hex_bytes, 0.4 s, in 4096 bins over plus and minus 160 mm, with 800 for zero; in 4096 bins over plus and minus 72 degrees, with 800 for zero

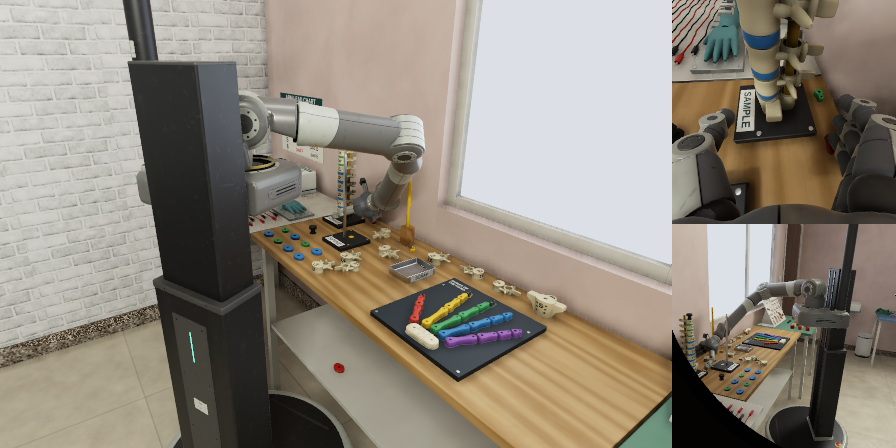R 73 589 1598, -37 51 78, 90 0 43, 136, tips 0 -80 176, 30 79 178, 0 80 178, -30 80 178. Base. Camera 644, 0 37 93, 100 0 0

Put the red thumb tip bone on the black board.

7F48037DE7F77FB80A1B58008048028007F38018008008008007ED7FE800800800
